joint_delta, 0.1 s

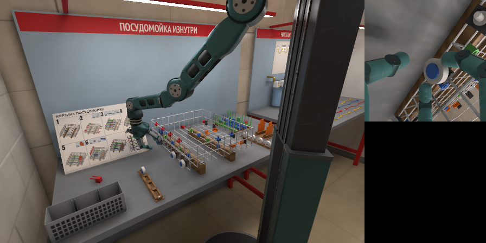R joints 11 36 42 3 -77 122, 496 -151 75, -41 -42 -81, -56 -58 59, 47, tips 0 -32 152, 28 16 152, -28 16 152. Torso joints 827. Base. Camera 105 633 505, 26 -90 -34, -96 -27 -4

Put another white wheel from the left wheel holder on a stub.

R497503493502505502499t500500500i500500500m500500500 B500500500
